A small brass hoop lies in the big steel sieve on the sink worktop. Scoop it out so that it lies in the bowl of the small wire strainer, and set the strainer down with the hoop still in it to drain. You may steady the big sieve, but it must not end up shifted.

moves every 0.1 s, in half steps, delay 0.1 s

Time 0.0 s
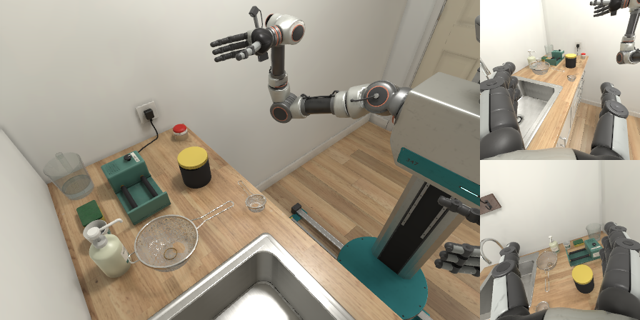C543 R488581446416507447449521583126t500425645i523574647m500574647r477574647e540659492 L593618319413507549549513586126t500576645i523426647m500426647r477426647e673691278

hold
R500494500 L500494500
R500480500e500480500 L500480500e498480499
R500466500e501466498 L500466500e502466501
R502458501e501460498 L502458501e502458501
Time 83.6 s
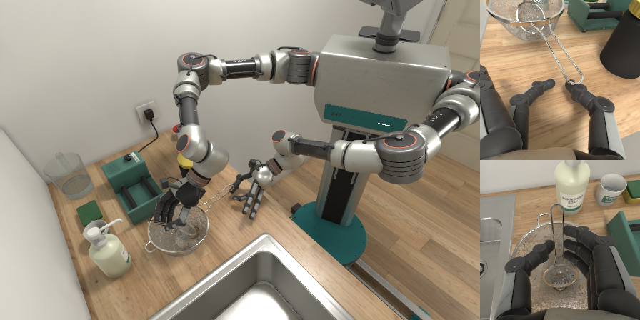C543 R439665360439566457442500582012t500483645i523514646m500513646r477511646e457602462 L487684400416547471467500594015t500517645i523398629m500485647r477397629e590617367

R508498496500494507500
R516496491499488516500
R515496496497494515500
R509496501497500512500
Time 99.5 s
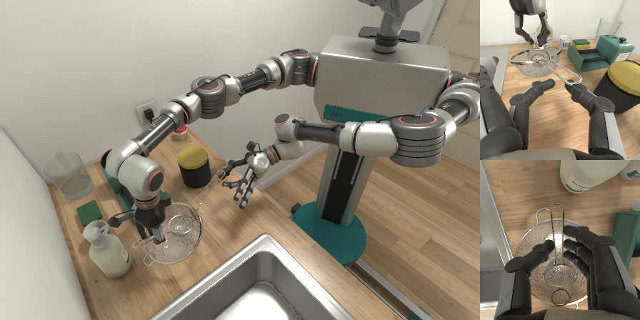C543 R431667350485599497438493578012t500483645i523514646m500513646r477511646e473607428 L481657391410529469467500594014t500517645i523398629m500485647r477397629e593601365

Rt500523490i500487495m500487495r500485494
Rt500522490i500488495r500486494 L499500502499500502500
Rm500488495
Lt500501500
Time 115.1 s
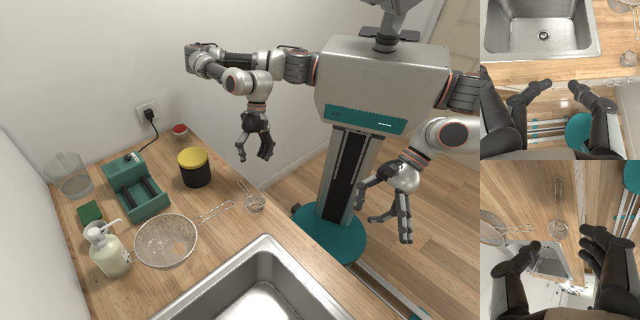C543 R504654415490591460585528544060t500460645i523538647m500538647r477538647e456606501 L572645349442574467450500587024t500522645i523398629m500480647r477397629e681582337

hold
hold
hold
hold
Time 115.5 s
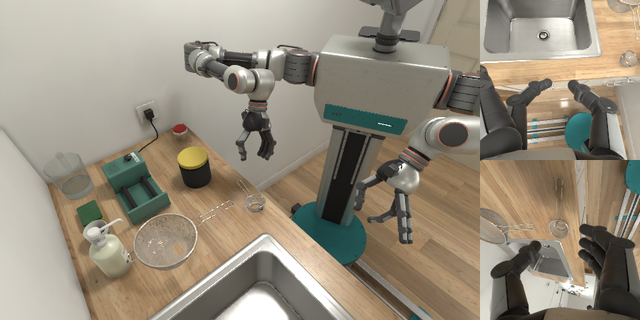C543 R504654415490591460585529544060t500460645i523538647m500538647r477538647e456605501 L572645349442574467450500587024t500522645i523398629m500480647r477397629e681582337

hold
hold
hold
hold
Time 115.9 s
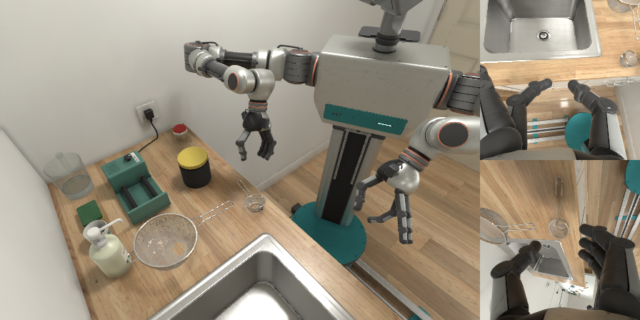C543 R505654415490591460585529544060t500460645i523538647m500538647r477538647e456605501 L572645349442574467450500587024t500522645i523398629m500480647r477397629e681582337

hold
hold
hold
hold
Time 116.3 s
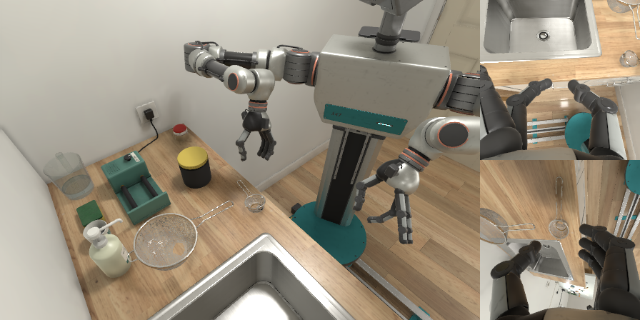C543 R505654415490591460585529544060t500460645i523538647m500538647r477538647e456605501 L572645349442574467450500587024t500522645i523398629m500480647r477397629e681582337

done
